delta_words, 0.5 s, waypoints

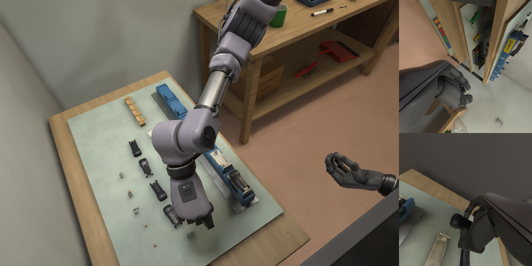R -32 621 232, -1 100 -1, 33 0 -94, 10, tips 15 28 108, 22 62 109, 5 44 65, -11 40 59, -27 39 53. L 371 666 412, -60 -40 69, 51 -86 -6, 10, tips 15 -34 124, 22 -59 125, 5 -59 125, -12 -60 122, -31 -61 110. Base. Camera 707, -4 78 62, 100 5 0

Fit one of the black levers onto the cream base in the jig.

R right 37 down 2 away 93 tipnear 1 ccw 50 tipright 1 close 10t501508497i500492496m500501498r500502497l500501498 L right 0 close 1t500500500i500500499m500501499r500500500l500499500
